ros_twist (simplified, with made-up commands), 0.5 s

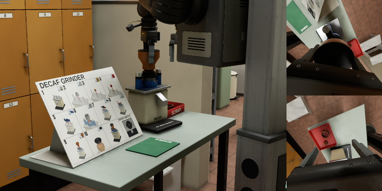R 553 -273 261, 0 0 -100, -99 -17 0, 110. L 523 -44 288, 0 -1 -100, 88 -47 0, 91. Base. Camera -814 1095 510, 75 -62 -21, -64 -77 0

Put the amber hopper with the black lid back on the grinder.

right_twist: {linear: {x: 0.000, y: 0.000, z: 0.000}, angular: {x: 0.00, y: 0.00, z: 0.00}}
right_gripper: {position: 0.110}
left_twist: {linear: {x: -0.001, y: 0.001, z: -0.018}, angular: {x: 0.00, y: 0.00, z: 0.00}}
left_gripper: {position: 0.086}
cmd_vel: {linear: {x: 0.000, y: 0.000}, angular: {z: 0.000}}
